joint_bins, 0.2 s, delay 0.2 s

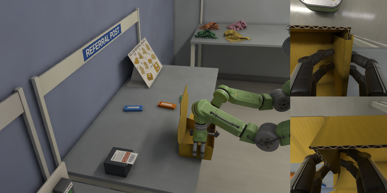R joints -15 -28 56 78 144 99 73, 509 -105 832, 42 1 -91, -3 100 0, 0, tips 17 -7 146, 18 5 146, -18 6 145, -18 -7 145. L joints -16 -6 48 65 118 141 50, 489 117 826, 0 14 -99, -3 99 14, 13, tips 19 13 144, 18 -16 144, -18 -16 144, -18 13 143. Torso joints 702. Base. Camera 394 1183 1763, 28 -83 -49, -96 -29 -6

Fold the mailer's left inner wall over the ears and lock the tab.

128 128 128 128 128 128 128 0 128 128 128 128 128 128 128 128 128 128 128 128 128 128 128 128 128 128 128 1 128 125 127 128 131 127 128 132 127 128 123 126 128 128 128 128
